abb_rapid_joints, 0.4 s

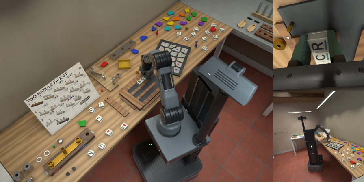R joints 99 37 104 0 39 60, -9 -452 32, 0 0 -100, -37 93 0, 33. Torso joints 516. Base. Camera 520 523 1419, -24 -52 -82, -90 43 -1
MoveAbsJ [98.6,36.9,104.1,0.0,38.8,59.9], vmax, fine, tool0;
g_MoveTo 33.0;
Set_torso [516.0];
Set_base [0.0,0.0,0.0];

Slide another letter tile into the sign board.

MoveAbsJ [98.2,36.6,104.6,0.1,38.5,60.2], vmax, fine, tool0;
g_MoveTo 45.0;
